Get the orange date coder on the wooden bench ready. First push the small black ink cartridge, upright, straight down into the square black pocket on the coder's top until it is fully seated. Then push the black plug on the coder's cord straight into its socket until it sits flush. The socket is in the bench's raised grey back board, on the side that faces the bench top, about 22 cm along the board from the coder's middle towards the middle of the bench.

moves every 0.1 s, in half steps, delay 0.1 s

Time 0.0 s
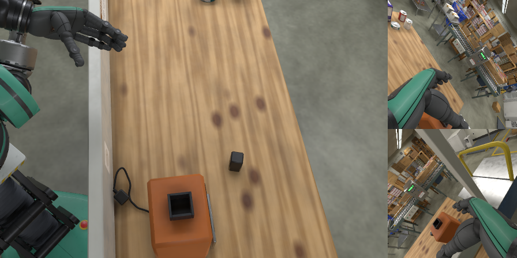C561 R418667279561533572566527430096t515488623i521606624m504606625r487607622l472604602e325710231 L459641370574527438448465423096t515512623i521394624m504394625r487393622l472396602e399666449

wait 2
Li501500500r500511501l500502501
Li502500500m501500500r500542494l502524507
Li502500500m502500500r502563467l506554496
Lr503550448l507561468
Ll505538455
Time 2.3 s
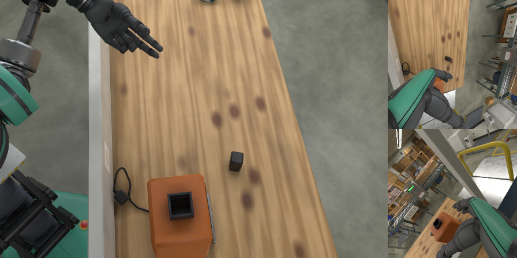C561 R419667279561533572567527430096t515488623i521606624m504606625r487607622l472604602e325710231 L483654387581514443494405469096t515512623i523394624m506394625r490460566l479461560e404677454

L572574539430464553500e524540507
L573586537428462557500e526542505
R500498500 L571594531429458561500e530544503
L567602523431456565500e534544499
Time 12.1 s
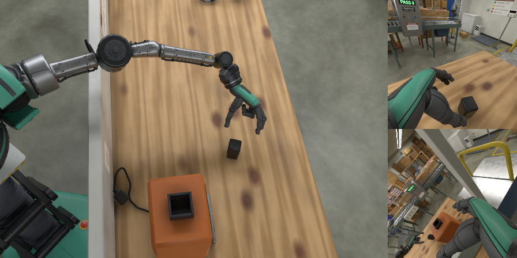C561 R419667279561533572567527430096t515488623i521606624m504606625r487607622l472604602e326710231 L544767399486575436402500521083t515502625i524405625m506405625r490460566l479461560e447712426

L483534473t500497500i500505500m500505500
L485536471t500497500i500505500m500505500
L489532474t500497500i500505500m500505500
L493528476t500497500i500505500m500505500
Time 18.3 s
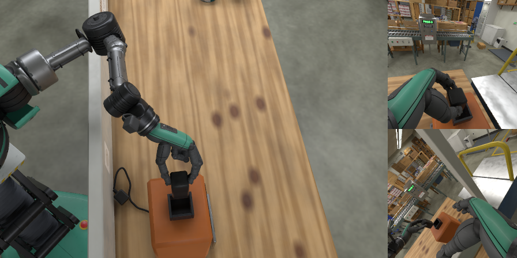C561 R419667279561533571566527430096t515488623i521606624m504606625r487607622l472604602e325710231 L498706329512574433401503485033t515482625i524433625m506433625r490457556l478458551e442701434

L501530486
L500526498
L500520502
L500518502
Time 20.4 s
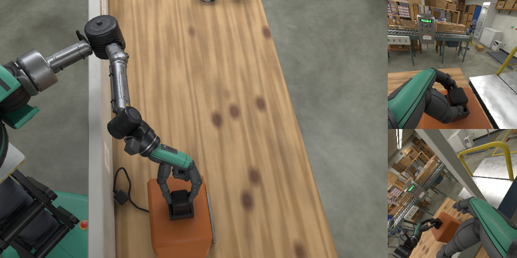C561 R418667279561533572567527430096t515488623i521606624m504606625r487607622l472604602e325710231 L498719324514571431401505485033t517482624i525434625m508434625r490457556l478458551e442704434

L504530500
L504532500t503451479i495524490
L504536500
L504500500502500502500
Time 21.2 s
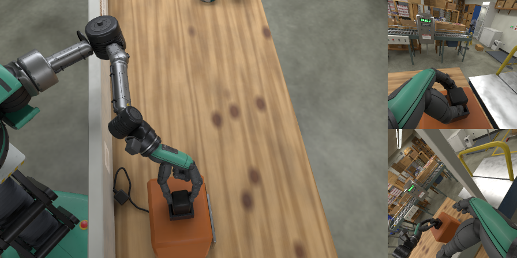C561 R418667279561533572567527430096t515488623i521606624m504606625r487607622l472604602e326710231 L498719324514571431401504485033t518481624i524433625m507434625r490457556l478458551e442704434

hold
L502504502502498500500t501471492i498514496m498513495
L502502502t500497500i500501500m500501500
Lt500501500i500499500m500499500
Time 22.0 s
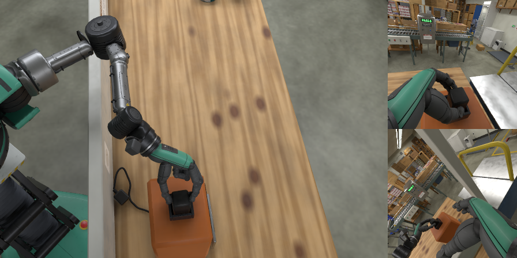C561 R418667279561533572567527430096t515488623i521606624m504606625r487607622l472604602e325710231 L498719324514572432401505484039t518485625i524431626m507431625r490457556l478458551e442704434

L497460516t498507499i500488500m500487500r500502506l501502505
L493450524496502500500t498511500i500484500m499483500r500501505l500501504
L491452534490504498500t499512500i500483500m499483500r500501503l501501506
L486476539478508495500t499514500i500483499m499483499r500500502
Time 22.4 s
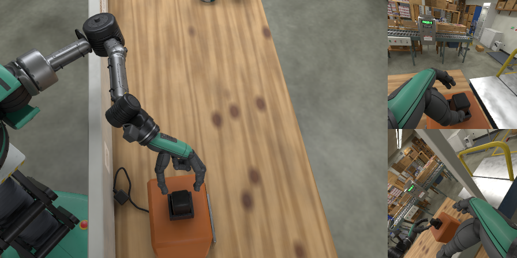C561 R419667279561533572567527430096t515488623i521606624m504606625r487607622l472604602e325710231 L497711328514570430401505485064t516494624i524415626m507415626r490459561l478460555e441704436

L484504545468512495500t500515499i500487500m500483500r500500502l501501504
L484522547466514493500t500512499i500491500m500486500r500500502l500500502
L482530547466514491500i500492499m500492500r500500502
L480536545466516491500r500500502
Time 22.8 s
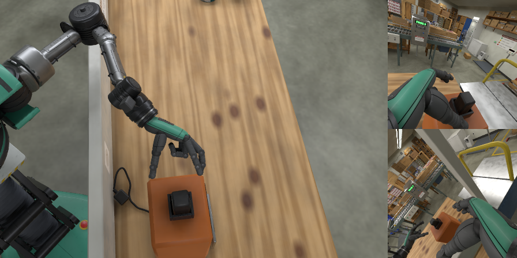C561 R418667279561533572567527430096t515488623i521606624m504606625r487607622l472604602e325710231 L494711338511553416401507492096t515511623i524398625m507395626r490459563l479461559e428707449

L480538543466516489500
L478542545469518485500r500501501
L476546545473522483500r500501501
L476550547477524481500
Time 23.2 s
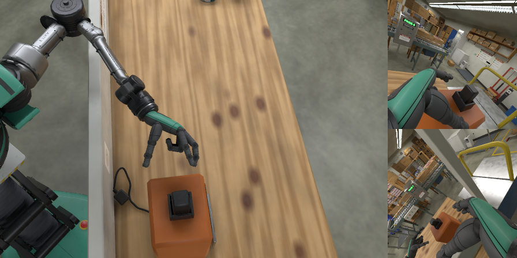C561 R418667279561533572567527430096t515488623i521606624m504606625r487607622l472604602e325710231 L490718346505534406401515501096t516512623i524396625m506394625r490459565l479461559e412709459

L476552547481524477500
L474554541487526475500
L473556535495528476500
L473556531503530478500
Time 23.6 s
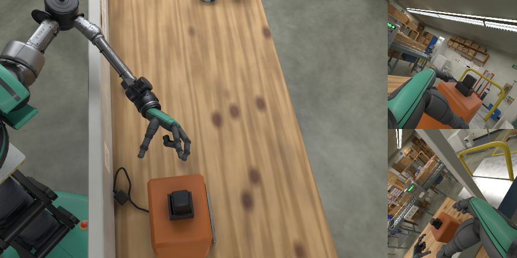C561 R418667279561533572567527430096t515488623i521606624m504606625r487607622l472604602e325710231 L483731357489521403407534517096t516512623i524396625m506394625r490460566l479461559e406705461

L473554527509532478500
L473552521513532481500
L475550517517530483500
L479546513521528485500
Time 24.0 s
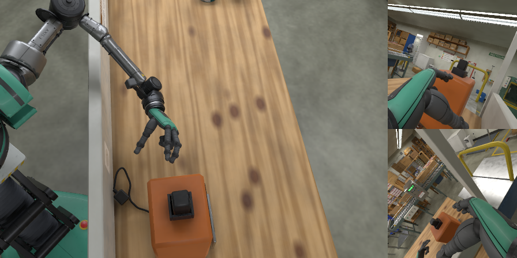C561 R419667279561533572567527430096t515488623i521606624m504606625r487607622l472604602e325710231 L476743363471531409420545541096t516512623i524396625m506394625r490460566l479461559e411703459

L482542507523528487500
L482540505524528489500
L482538503524528491500
L482536501526526493500
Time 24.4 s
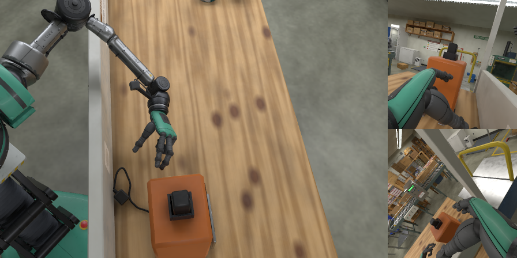C561 R419667279561533572567527430096t515488623i521606624m504606625r487607622l472604602e325710231 L471753365457549424435542563096t516512623i524396625m506394625r490460566l479461559e415703457

L482536499528526493500
L484536497528526495500
L486534495526526495500
L488530496526524497500
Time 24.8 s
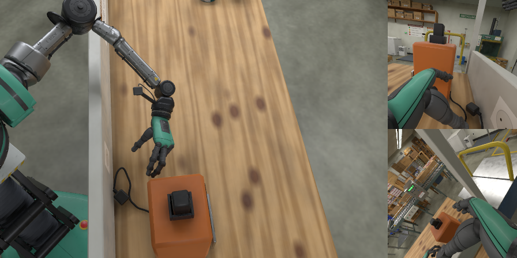C561 R418667279561533571566527430096t515488623i521606624m504606625r487607622l472604602e325710231 L467762366446564445451530582096t516512623i524396625m506394625r490460566l479461559e420703454

L488526498524520497500
L490520498516514497500
L492512498510510498500
L496506498506506498500
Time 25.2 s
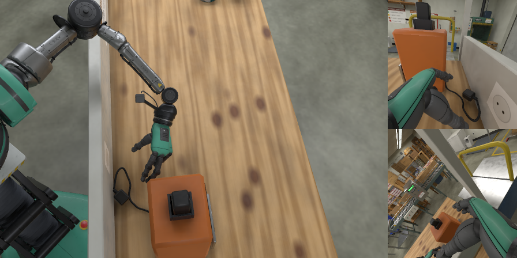C561 R419667279561533572566527430096t515488623i521606624m504606625r487607622l472604602e325710231 L465767366442572461462519591096t516512623i524396625m506394625r490460566l479461559e424705452

hold
L500498500500500500500
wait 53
L498502500t500497501i500501500m500501500
L496506494504496504500t499489502i500506501m500506500
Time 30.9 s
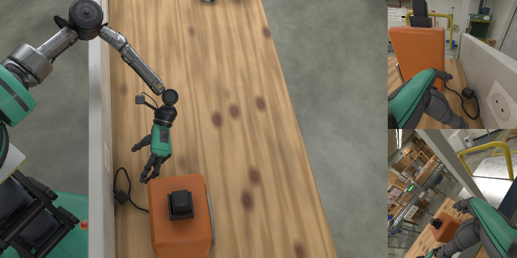C561 R419667279561533572567527430096t515488623i521606624m504606625r487607622l472604602e325710231 L465768366441573465465516592096t516513623i524396625m506394625r490460566l479461559e425706451

L495512486506492510500t499484501i500511500m500512500
L491520478509488514500t500486500m500512500
L489528472511484518500t500491500i500504498m500512500
L487530467513480521500t500497500i500501499m500505500
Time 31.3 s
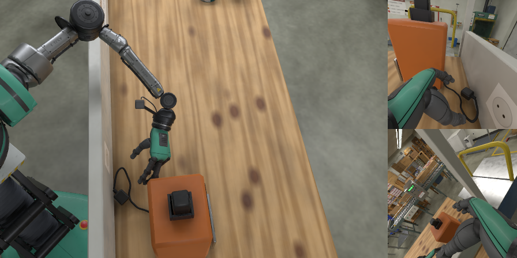C561 R418667279561533572567527430096t515488623i521606624m504606625r487607622l472604602e325710231 L463771363438570464459510591076t515497624i524408626m506404625r490460566l479461559e426706451

L487532465515478523500t500498500i500505500m500505500
L487532465515478523500t500495500i500502500m500501500
L487532467515482521500t500488500i500504501m500504500r500500498l500500498
L485530471511484516500t500501500i500502500m500501500r500500501l501500500
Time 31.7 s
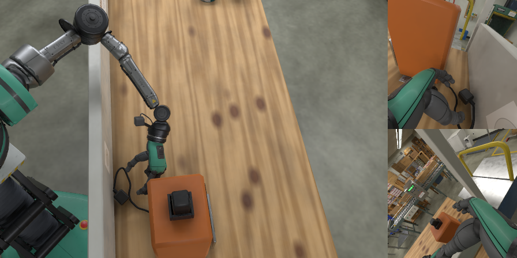C561 R419667279561533572567527430096t515488623i521606624m504606625r487607622l472604602e325710231 L460778356433563462445493583066t515493624i524411625m506411625r490460566l479461559e428709449

L479528473508488510500m500501500l500500501
L475524479504494506500
L475522485
L478518489
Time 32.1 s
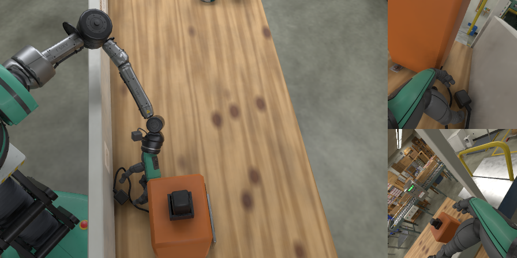C561 R419667279561533572567527430096t515488623i521606624m504606625r487607622l472604602e325710231 L456784350431559459439482578065t515493624i523413625m506413625r490460566l479461560e430711447

L484512491
L492506496
hold
hold
